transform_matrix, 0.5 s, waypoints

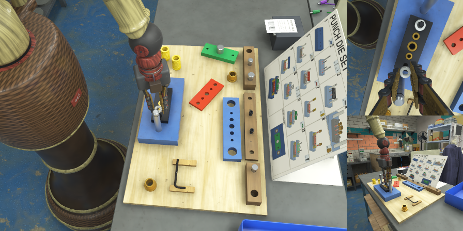R 472 30 986, 0 0 -100, 86 51 0, 21. Base. Camera 713 -472 1774, -19 51 -84, 96 28 -5
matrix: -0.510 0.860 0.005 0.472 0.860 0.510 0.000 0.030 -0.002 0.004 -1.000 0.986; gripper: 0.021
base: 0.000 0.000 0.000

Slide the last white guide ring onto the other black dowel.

matrix: -0.511 0.860 0.005 0.473 0.860 0.511 0.001 0.030 -0.002 0.004 -1.000 0.985; gripper: 0.012
